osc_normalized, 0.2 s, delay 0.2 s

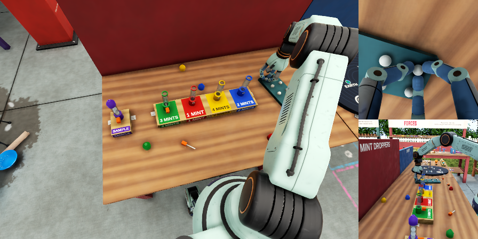R 503 -411 30, -1 0 -100, 100 -2 -1, 15, tips 0 -16 147, 14 8 147, -13 7 147. Base. Head -14 62. Camera 34 194 685, 45 -11 -88, -24 -97 0

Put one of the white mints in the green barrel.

[0.000, 0.013, 0.089, 0.000, 0.000, 0.000, 1.00, 0.000, 0.014, -0.007, -0.029, -0.016, -0.012, 0.029, -0.013, -0.012, 0.000, 0.000, 0.000, 0.000, 0.000]
